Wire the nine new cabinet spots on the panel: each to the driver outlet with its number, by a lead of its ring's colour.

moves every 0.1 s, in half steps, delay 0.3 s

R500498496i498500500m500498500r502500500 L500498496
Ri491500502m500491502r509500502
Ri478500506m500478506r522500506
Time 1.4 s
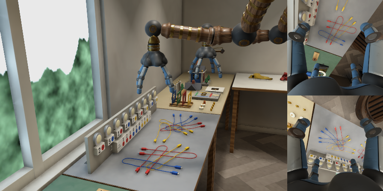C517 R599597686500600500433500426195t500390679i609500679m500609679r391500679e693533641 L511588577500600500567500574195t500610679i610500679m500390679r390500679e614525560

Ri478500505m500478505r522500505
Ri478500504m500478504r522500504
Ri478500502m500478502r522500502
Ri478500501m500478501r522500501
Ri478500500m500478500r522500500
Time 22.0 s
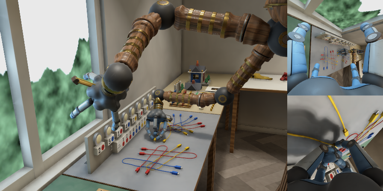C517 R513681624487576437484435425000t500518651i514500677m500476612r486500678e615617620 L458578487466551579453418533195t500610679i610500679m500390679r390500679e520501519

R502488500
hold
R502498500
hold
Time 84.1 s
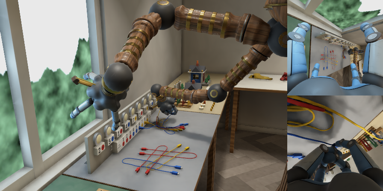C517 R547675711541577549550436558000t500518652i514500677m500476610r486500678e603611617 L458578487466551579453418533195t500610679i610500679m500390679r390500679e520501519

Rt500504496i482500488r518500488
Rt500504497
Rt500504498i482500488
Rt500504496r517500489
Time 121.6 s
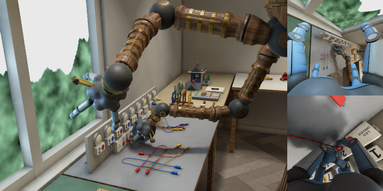C517 R479680610440576524429435528000t500518651i519500678m500476610r480500678e627627593 L458578487466551579453418533195t500610679i610500679m500390679r390500679e520501519

hold
Rt500505493i483501488r517501488
hold
Rt500505493
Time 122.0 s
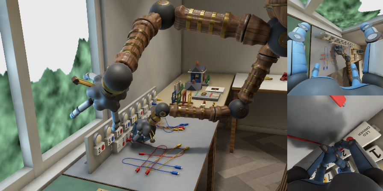C517 R479680610440576524429435528000t500517654i510500673m500476610r489500673e627627593 L458578487466551579453418533195t500610679i610500679m500390679r390500679e520501519

hold
hold
R496498504498500498500
R490498506
R482496509
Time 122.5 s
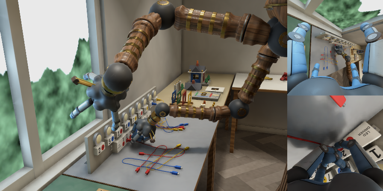C517 R480680610440576524429435528000t500519650i510500673m500476610r489500673e627627593 L458578487466551579453418533195t500610679i610500679m500390679r390500679e520501519

R476494513t500504497
R474492513t500504498
R471494515t500504498
R469498515
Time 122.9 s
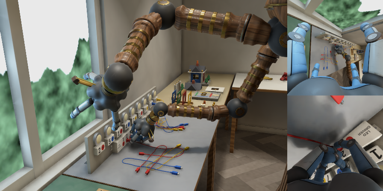C517 R478680611441577523428436528000t500518651i510496673m500476610r489496673e624626594 L458578487466551579453418533195t500610679i610500679m500390679r390500679e520501519

R470500513t500505493
R471502515
R473504517
R475502517
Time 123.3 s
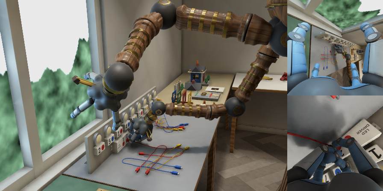C517 R476679611442578523428437529000t500518653i509489671m500477610r489488671e621625594 L459578487466551579453418533195t500610679i610500679m500390679r390500679e520501519

R475500517
R473498517
R475498515
R486500510
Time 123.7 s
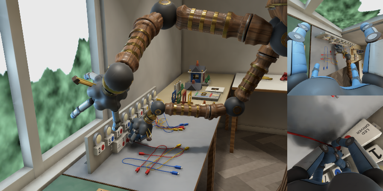C517 R475679611442578523427438529000t500519650i509487670m500476610r489487671e620624594 L459578487466551579453418533195t500610679i610500679m500390679r390500679e520502519

R498504504
R506504500
R510502500
R506500500
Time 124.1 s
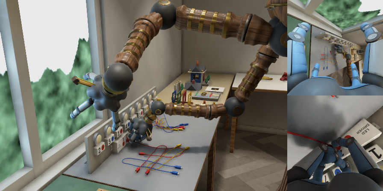C517 R476679611442578523427437529000t500518651i510489671m500475610r489488671e621625594 L458578487466551579453418533195t500610679i610500679m500390679r390500679e520502519

Rt500505495r517505489
Rt500505494i482503488
Ri482502488r518503488
Rt500505495i505500500r496501499
